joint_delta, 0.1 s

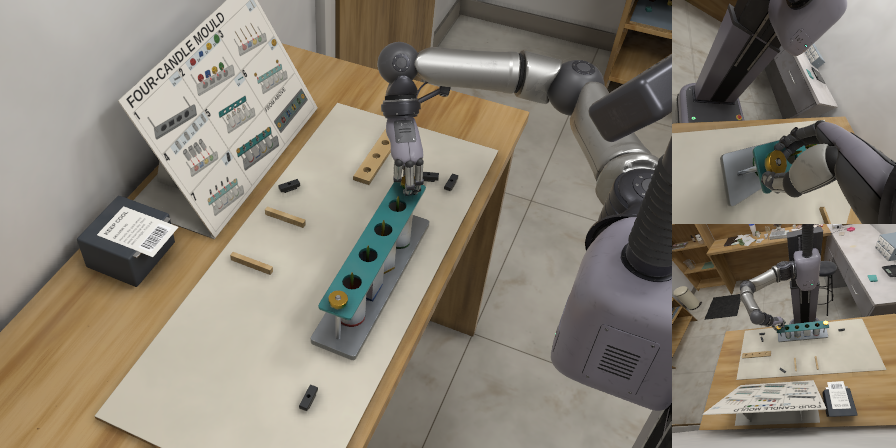R joints 93 63 92 87 -52 -98 -92, 439 -222 123, 0 0 -100, -52 85 0, 28, tips 13 19 105, 20 60 106, 5 59 106, -9 34 55. Torso joints 690. Base. Camera 123 739 1063, 30 -63 -72, -90 -43 0

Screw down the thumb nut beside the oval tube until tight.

R507562493563496607641494t500505499i500497500m500498499r500500500 B500500500
